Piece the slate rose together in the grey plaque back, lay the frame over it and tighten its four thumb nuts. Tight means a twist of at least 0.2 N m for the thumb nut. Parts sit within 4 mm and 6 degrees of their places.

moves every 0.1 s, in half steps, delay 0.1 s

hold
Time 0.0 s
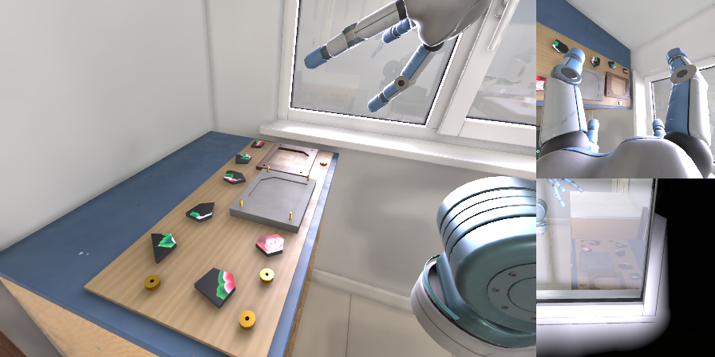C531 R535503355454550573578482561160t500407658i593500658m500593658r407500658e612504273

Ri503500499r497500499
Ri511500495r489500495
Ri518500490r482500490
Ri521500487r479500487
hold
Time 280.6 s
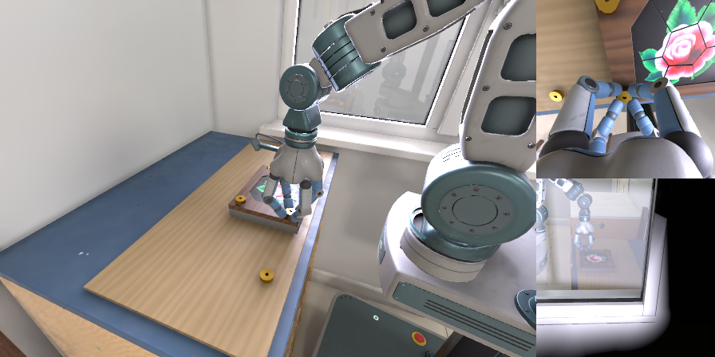C531 R517583357500600500597500525020t500478655i519500656m500517655r481500656e566478323

R496500500500516500500m498482490
R496500502501518502500m498482490
R496500502500526500500m498482490
R496500502500536500500m498482490
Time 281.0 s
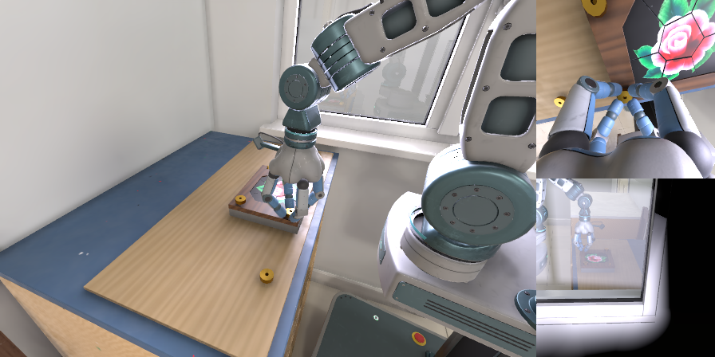C531 R517583357500600500599500513019t500479655i519500656m500517655r481500656e566478323

R496500502500544500500m498482490
R496500502501546502500m498481490
R496502502501546502500m498481489
R496502502500542500500m498481489
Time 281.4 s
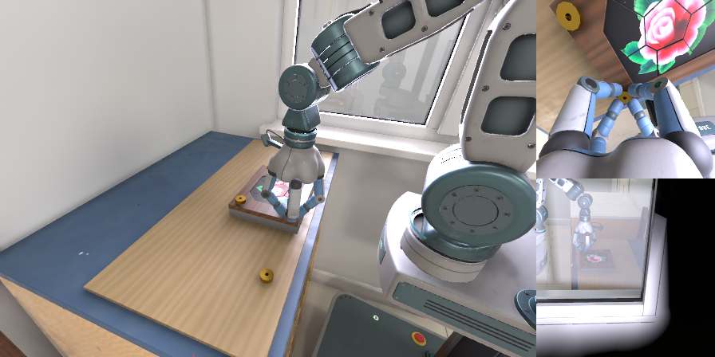C531 R517583357500600500598500482020t500479655i519500656m500518656r481500656e566478323

R496500502500528500500m498481489
Rm498481489
Rm498481489
Rm498481489
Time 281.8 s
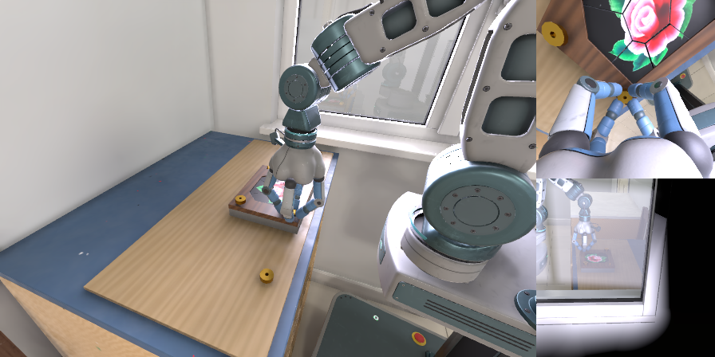C531 R517583356500600499594500467020t500479655i519500656m500517655r481500656e566478323

Rt500508496i484500491m498486492r517500490
R497500503500498500500t500503499i494500498m499495498r506500498
R497500503500490500500t500499500i501500500m500501500r499500500
R497498503501450502500t500498500i502500500m500502500r498500500
R496498502501408502500
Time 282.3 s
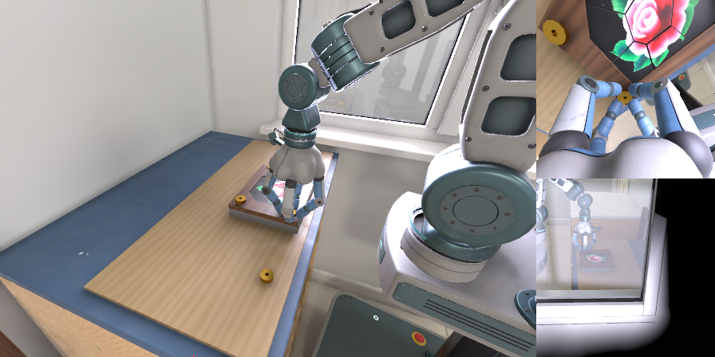C531 R517583357500600500598500481024t500477655i521500656m500520656r478500657e566478323

R498498501501386502500
R500500500500382500500t500502500
R500500500500382500500t500502500e498504496
R500500500500384500500m500498499
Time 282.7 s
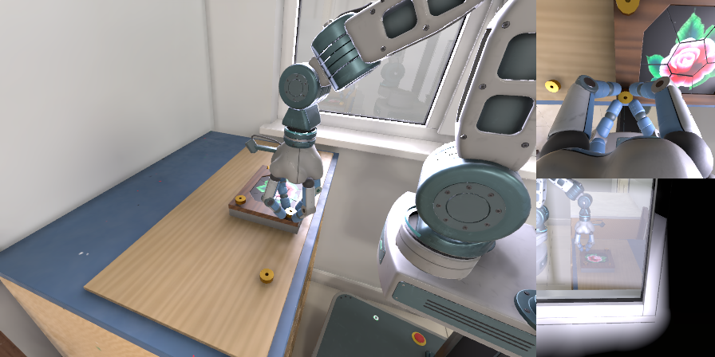C531 R516583357500600500579500561024t500478655i521500656m500521656r478500656e566478323

R502500499500384500500
R499500503500382500500
R498500501500382500500m500498499
R500500500501382502500m500498499
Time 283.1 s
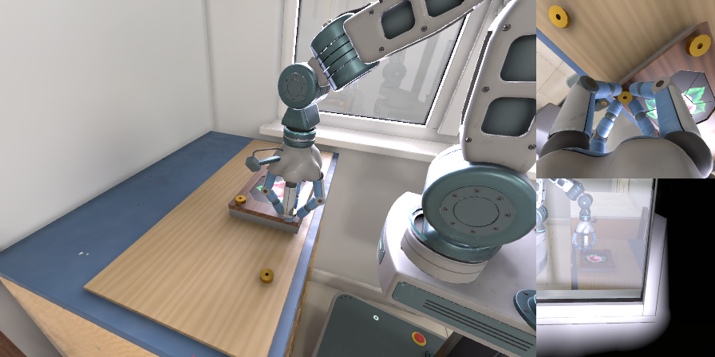C531 R516583357500600500505500600024t500478656i522500656m500520656r478500656e566478323

R500500500500382500500
R500500500500390500500m500498499
R500500500500430500500
R500500500500474500500m500498499
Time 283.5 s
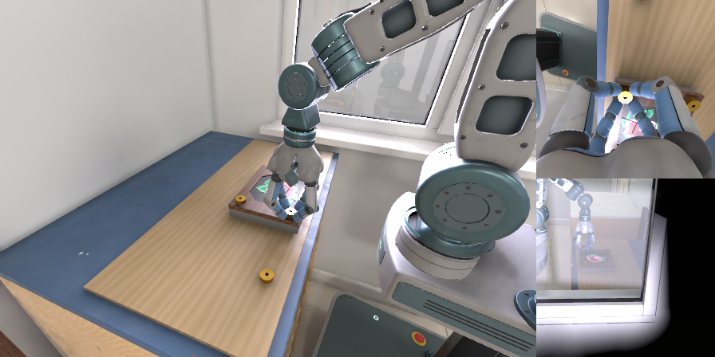C531 R516583357500600500437500578023t500478656i522500656m500520655r478500656e567478324

hold
hold
R502500499500502500500t500496502i498500501m500504502r502500501
R502500499500504500500
R500500500500504500500i502500501m500504502r502500501
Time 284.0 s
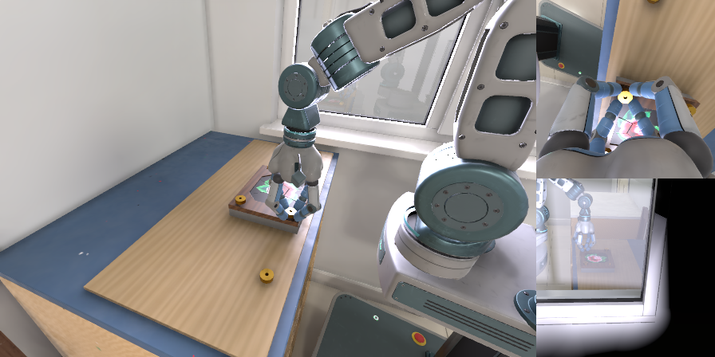C531 R516583357500600500437500577027t500476657i521500657m500522656r479500657e567478324

R500500500500504500500t500503499i496500498m500497499r503500498
R500500500500504500500t500510496i487500493m500486494r513500493
R500500500500508500500t500515493i478500488m500478488r521500488
R500500500500520500500t500513493i477500487m500479488r522500487
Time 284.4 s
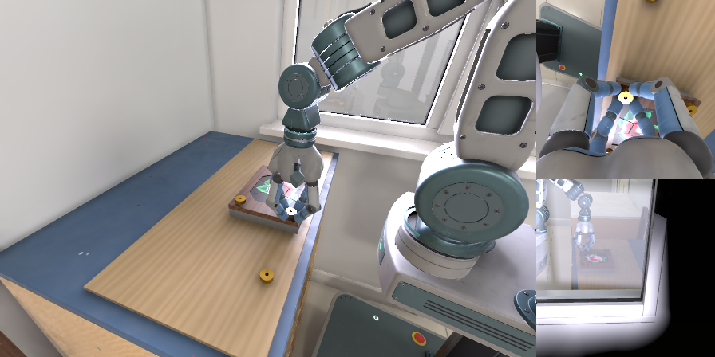C531 R516583357500600500439500579023t500478656i520500656m500520656r480500656e567478324

R500500500500534500500t500510495
R500498500500542500500
R501498502500544500500
R501500502500546500500
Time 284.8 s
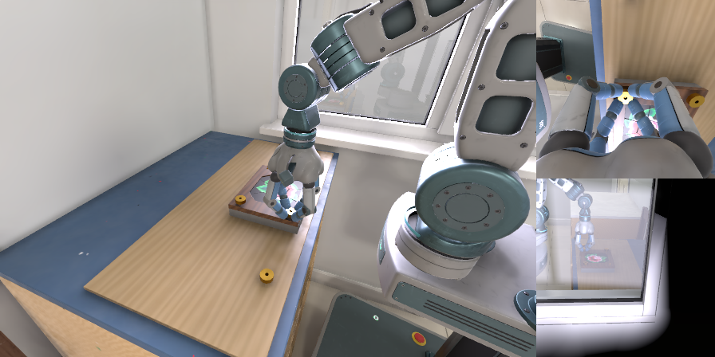C531 R516583357500600500460500592019t500480655i519500656m500519655r481500656e566478324

R500500500500544500500
R502500499500534500500
R501500497500522500500t500512494m500483491
R501500497500516500500
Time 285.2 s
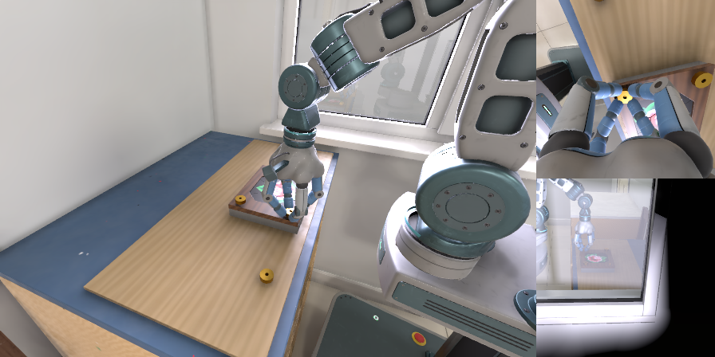C531 R516583357500600500484500599019t500479655i519500656m500517654r481500656e566478324

R501500497500514500500
R501500497500514500500
R502500499500516500500
R500500500498526501500
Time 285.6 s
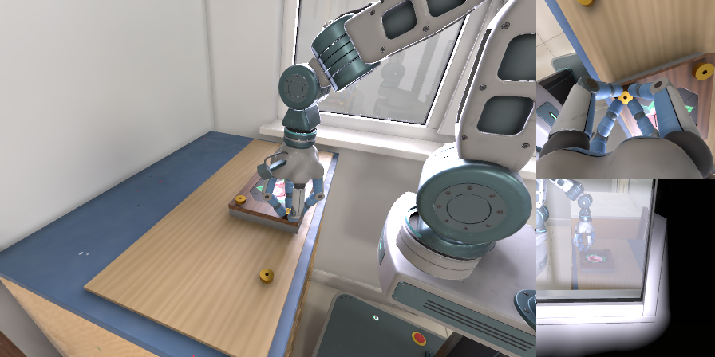C531 R516583357500600500497500600019t500480655i519500656m500518655r481500656e567478323

R500500500498538501500
R500500500499544498500
R500500500499542498500
R502500499500534500500
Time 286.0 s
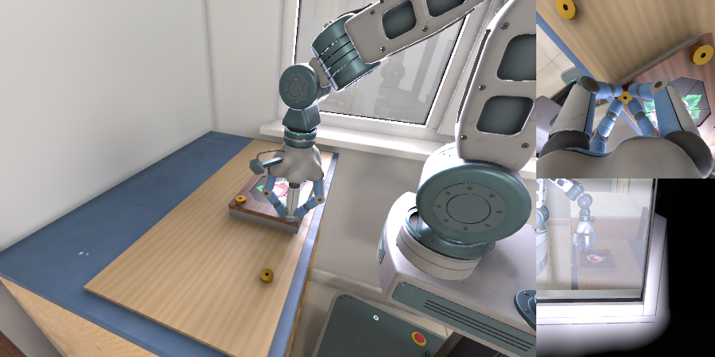C531 R516583357500600500523500597020t500479655i519500656m500518655r481500656e566478324

R501500497500522500500
R499500498500516500500
R499500498500514500500
R499500498500514500500
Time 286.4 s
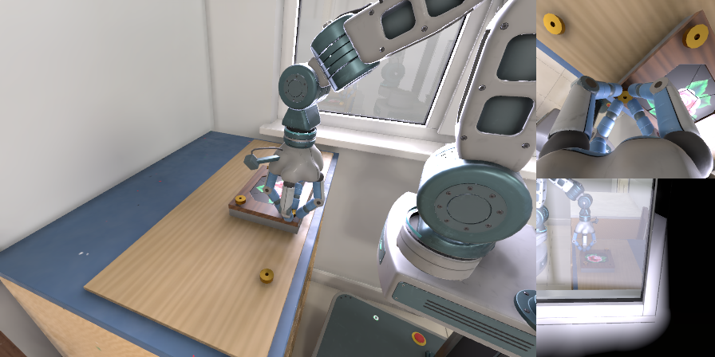C531 R517583357500600499538500592019t500479655i519500656m500517655r481500656e566478324

R499500498500518500500
R499500498500528500500
R500500500500538500500
R500500500500542500500
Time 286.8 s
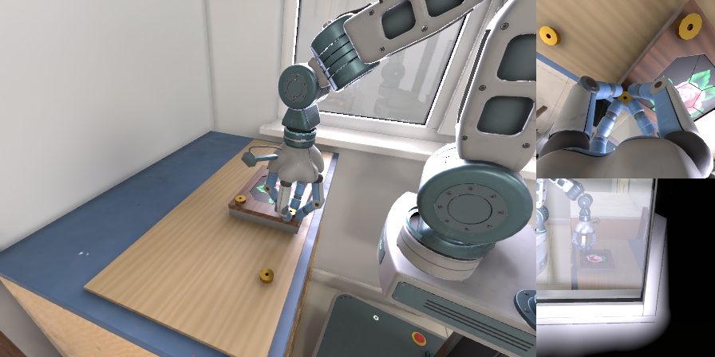C531 R517583357500600500550500587019t500480655i519500656m500518655r481500656e566478324

R500500500500544500500
R500500500500544500500
R499502498500544500500
R497500499500534500500i478499487r521499488
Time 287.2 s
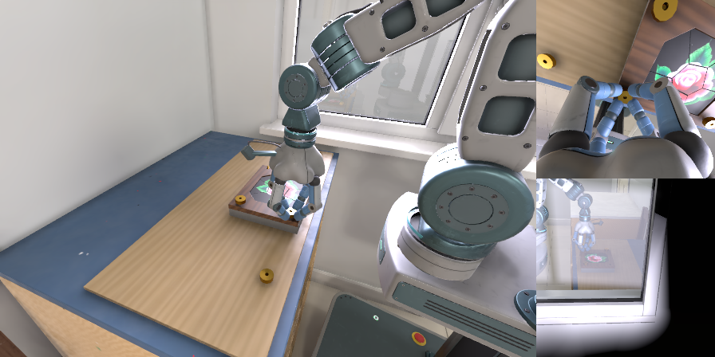C531 R517583357500600500574500567020t500479655i519500656m500518655r481500656e566478324

R498500501500522500500i478499487r521499488
R500500500500516500500i478499487r521499488
R500500500500514500500i478499487r522499488
R500500500500514500500i478498488r522498488
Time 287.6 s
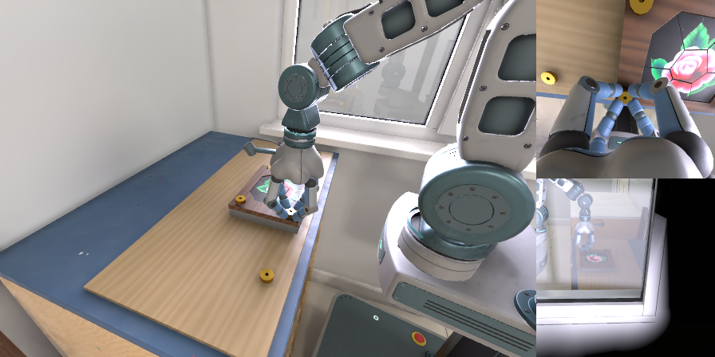C531 R517583357500600500586500551019t500480655i519500656m500518655r481500656e566478324

R500500500500518500500i478498487r521498488
R500500500500528500500i478498487r522498488
R500500500500536500500i478498487r522498488
R500500500500532500500i478498488r522498488
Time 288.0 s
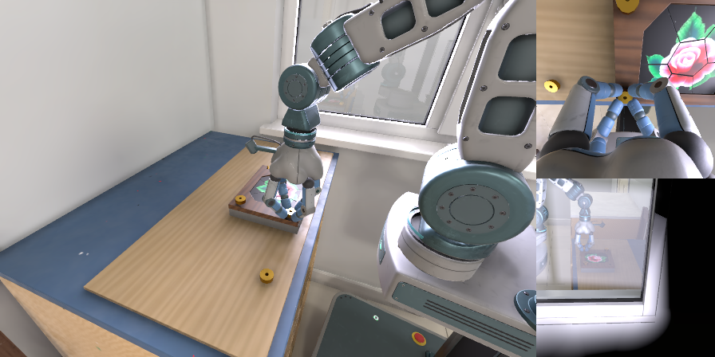C531 R517583357500600500593500537019t500480655i519500656m500518655r481500656e566478324

R500502500500524500500t500511495i478498487r522498487
R498502501500518500500i478498487r522498487
R498500501500516500500i478498487r522498487
R497500499501516502500i478498488r522498488
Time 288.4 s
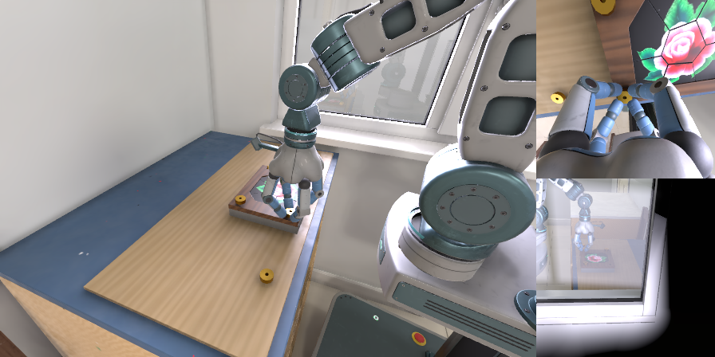C531 R517583357500600499597500523020t500479655i519500656m500518655r481500656e566478324

R497502499501518502500i479498488r522498488
R498502501500526500500i478498488r522498488
R498500501500536500500i478498488m499483491r522498488
R498500501500544500500i478498488r522498488
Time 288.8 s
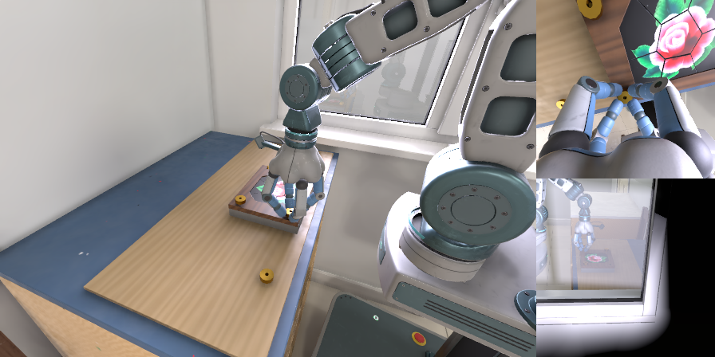C531 R517583357500600500600500509019t500479655i519500656m500518655r481500656e566478323

R498500501500544500500i479498488m499483490r522498487
R498502501500544500500i478498488m499482490r522498487
R500502500500542500500i478498488m499482490r522498487
R498500501500528500500i478498488m499482490r522498488
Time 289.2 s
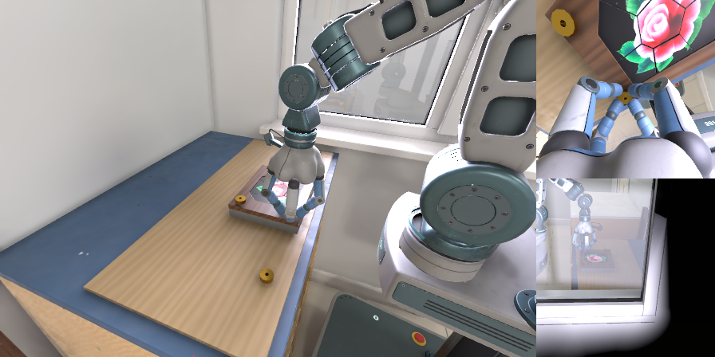C531 R517583357500600500597500474020t500479655i519500656m500518655r480500656e566478323

Ri479497487m499483490r523497487
Ri479497488m499483491r523497487
Ri479497488m499483491r523497487
Rt500509496i484498491m499487493r517498491
Rt500503499i494499498m500496498r506499498
R498498501500490500500t500499500i501500500m500501500r499500500
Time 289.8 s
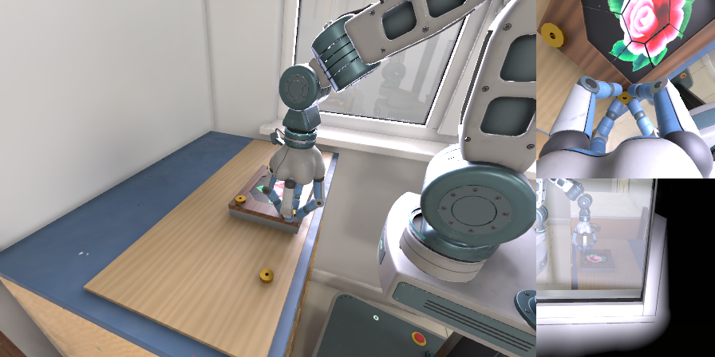C531 R517583356500600500594500466020t500479655i519500656m500518655r480500656e566478323

R498498501500448500500t500498500i502500500m500502500r498500500
R498498501501406502500
R498498501501386502500
R500500500500382500500t500501500e498502496
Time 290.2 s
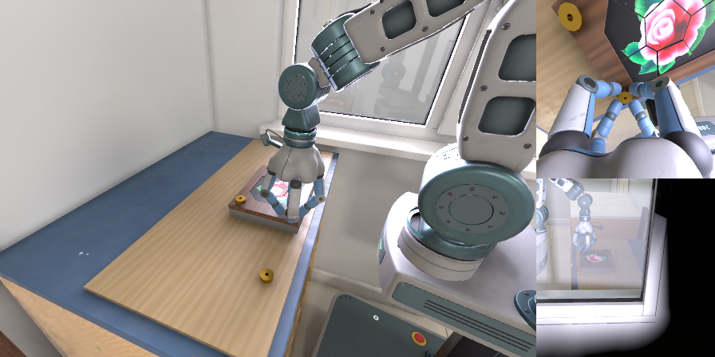C531 R516583357500600500599500512025t500477655i521500656m500521656r478500656e567478323

R500500500500382500500
R502500499500382500500
R500500500500382500500m500498499
R500500500500382500500
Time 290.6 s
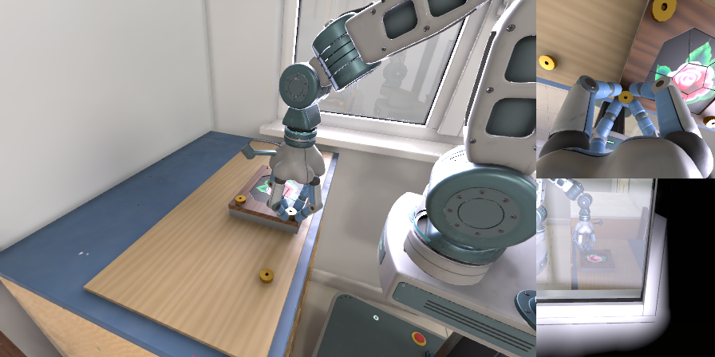C531 R516583357500600500556501583024t500478656i522500656m500521656r478500656e566478323

R500500500500382500500
R500500500500382500500
R500500500500384500500
R500500500500392500500
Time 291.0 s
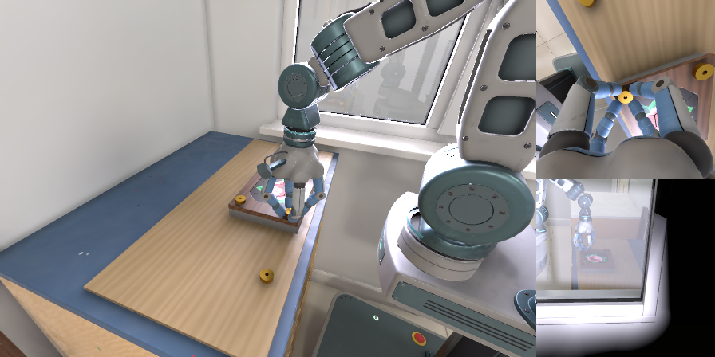C531 R516583357500600500483500599024t500478656i522500656m500520655r478500656e566478324

R500500500500430500500
R500500500500472500500
hold
Ri498500499
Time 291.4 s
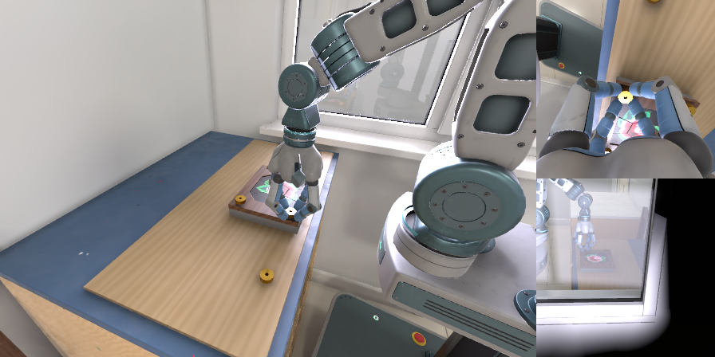C531 R516583357500600500436500577024t500478656i522500656m500520655r478500656e567478324

R502500499500502500500t500501502i503500501m500504502r502500501
Rm500505502
R500500500500504500500t500502501r503500501
R500502500500506500500t500502499i497500499m500497499r503500499
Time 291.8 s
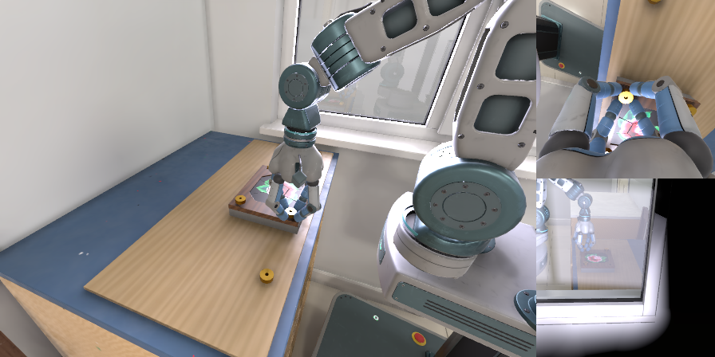C531 R517583357500600500436500577026t500479657i524500657m500524657r479500657e567478324

Rt500508496i487500495m500487495r512500494
R500500500500504500500t500512494i481500491m500480491r518500490
R498500501500506500500t500510496i485500493m500485493r516500492
R500500500500520500500t500509496
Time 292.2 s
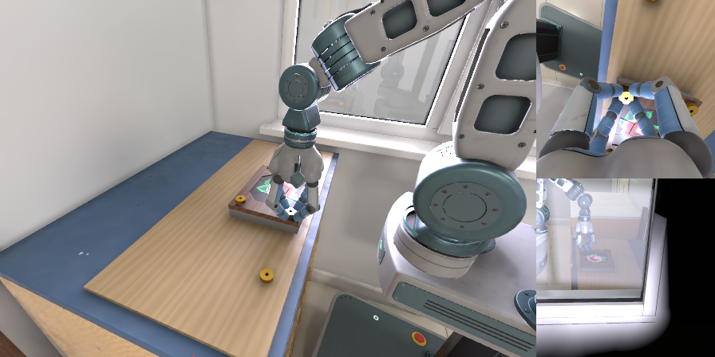C531 R517583357500600500439500579020t500481656i520500656m500520656r481500656e567478324

R500500500500534500500
R500500500500542500500
R500500500500544500500t500510495i484500492m500484492r517500491
R500500500500544500500t500512494i481500490m500481490r520500489
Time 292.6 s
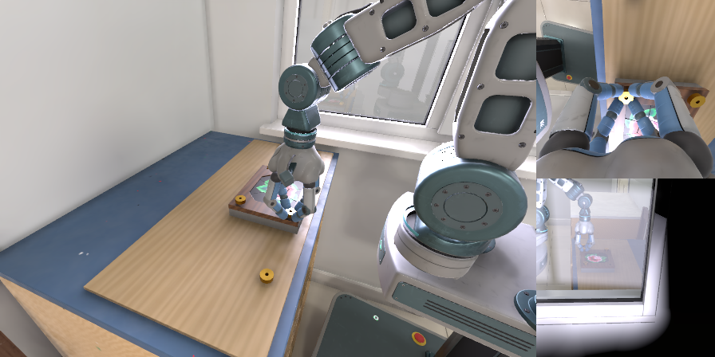C531 R517583357500600500457500590020t500481656i520500656m500520656r482500656e566478324

R500500500500546500500t500513492i479500488m500479488r522500487
R498500501500546500500t500513493i478500488
R499500503500544500500r521500488
R499500503500544500500
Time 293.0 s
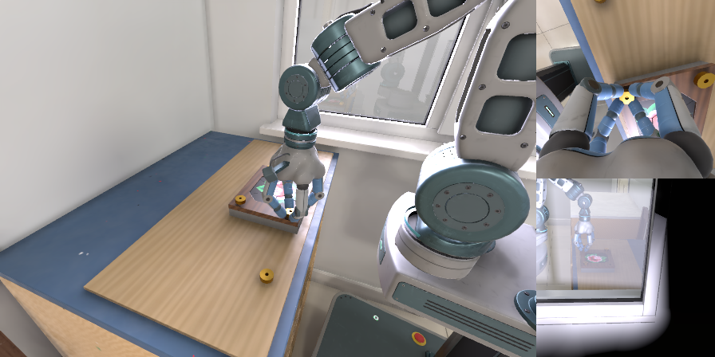C531 R517583356500600500488500599019t500482655i521500656m500520656r482500656e566478324

R499500503500544500500
R499500503500544500500
R498500501500544500500
R498500501501534502500
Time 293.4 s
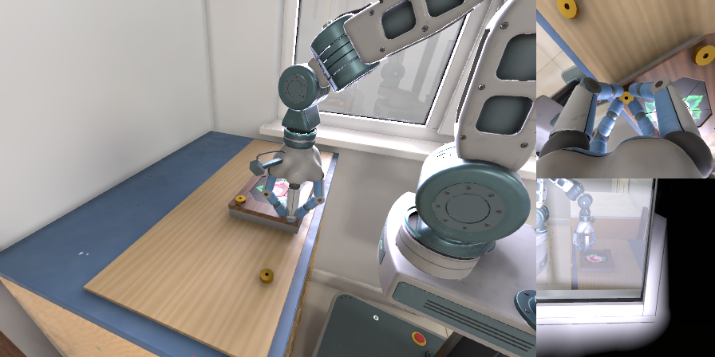C531 R517583356500600499522500597019t500482655i521500656m500520656r482500656e566478324

R499500503501522502500
R500500504500518500500
R500500504500516500500
R499500503500516500500t500512494i477499487m500478488
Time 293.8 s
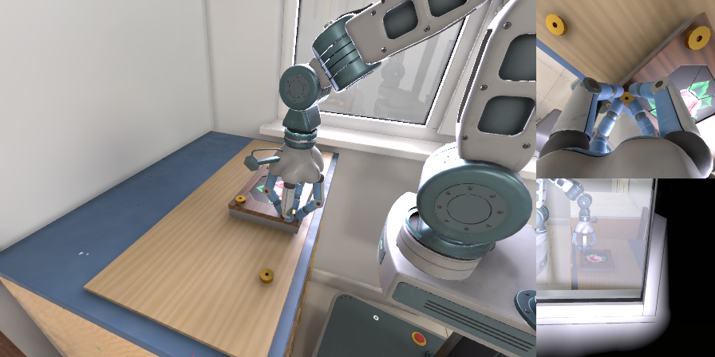C531 R517583356500600500537500593019t500482655i521500656m500520656r482500656e567478324

R499500503500516500500
R499500503500526500500
R501500502500538500500
R501500502500544500500
